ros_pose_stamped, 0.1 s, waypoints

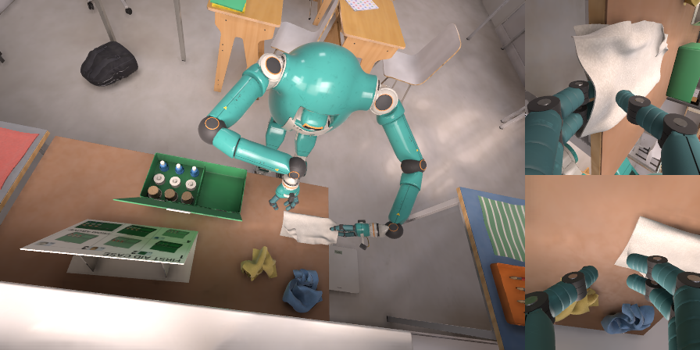R 506 -78 128, 24 8 -97, -33 94 -1, 28, tips 0 -23 145, 12 22 146, -12 22 147. L 535 195 22, -1 -81 -58, 1 -58 81, 8, tips 0 12 146, 12 -12 147, -12 -14 147. Base. Camera 840 -290 1028, -45 12 -89, -11 98 18
right_pose: {position: {x: 0.5064, y: -0.0776, z: 0.1280}, orientation: {x: -0.168, y: 0.978, z: 0.018, w: 0.124}}
right_gripper: {position: 0.0277}
right_thumb: {thumb_x: 0.0000, thumb_y: -0.0232, thumb_z: 0.1453}
right_index: {index_x: 0.0115, index_y: 0.0217, index_z: 0.1464}
right_middle: {middle_x: -0.0115, middle_y: 0.0216, middle_z: 0.1466}
left_pose: {position: {x: 0.5351, y: 0.1945, z: 0.0222}, orientation: {x: 0.889, y: 0.001, z: -0.004, w: 0.458}}
left_gripper: {position: 0.0081}
left_thumb: {thumb_x: 0.0000, thumb_y: 0.0119, thumb_z: 0.1457}
left_index: {index_x: 0.0115, index_y: -0.0122, index_z: 0.1470}
left_middle: {middle_x: -0.0115, middle_y: -0.0144, middle_z: 0.1469}
base: {forward: 0.0000, left: 0.0000, turn_left: 0.000}

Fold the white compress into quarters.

right_pose: {position: {x: 0.5064, y: -0.0776, z: 0.1280}, orientation: {x: -0.170, y: 0.977, z: 0.017, w: 0.125}}
right_gripper: {position: 0.0280}
right_thumb: {thumb_x: 0.0000, thumb_y: -0.0236, thumb_z: 0.1452}
right_index: {index_x: 0.0115, index_y: 0.0212, index_z: 0.1466}
right_middle: {middle_x: -0.0115, middle_y: 0.0221, middle_z: 0.1464}
left_pose: {position: {x: 0.5351, y: 0.1945, z: 0.0224}, orientation: {x: 0.892, y: 0.001, z: -0.003, w: 0.452}}
left_gripper: {position: 0.0000}
left_thumb: {thumb_x: 0.0000, thumb_y: 0.0054, thumb_z: 0.1457}
left_index: {index_x: 0.0115, index_y: -0.0045, index_z: 0.1470}
left_middle: {middle_x: -0.0115, middle_y: -0.0067, middle_z: 0.1469}
base: {forward: 0.0000, left: 0.0004, turn_left: 0.000}
